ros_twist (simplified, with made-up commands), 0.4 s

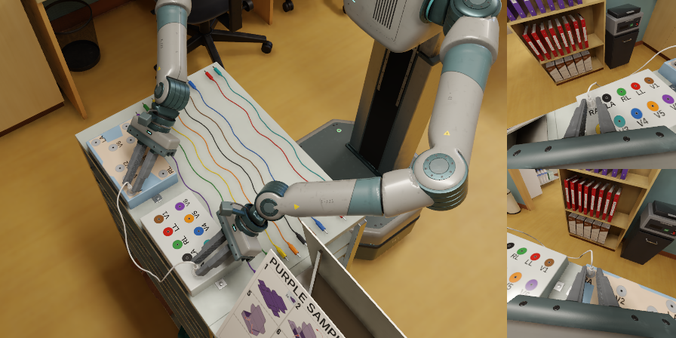R 867 -51 71, 68 19 -71, 26 -96 0, 22. L 849 241 69, 68 -18 -71, -25 -97 0, 22. Base. Camera 1055 734 1241, -33 -45 -83, -81 59 0

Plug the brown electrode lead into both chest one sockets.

right_twist: {linear: {x: -0.036, y: -0.010, z: 0.044}, angular: {x: -0.07, y: 0.04, z: 0.03}}
right_gripper: {position: 0.022}
left_twist: {linear: {x: -0.036, y: 0.010, z: 0.043}, angular: {x: 0.05, y: 0.04, z: -0.04}}
left_gripper: {position: 0.022}
cmd_vel: {linear: {x: 0.000, y: 0.000}, angular: {z: 0.000}}
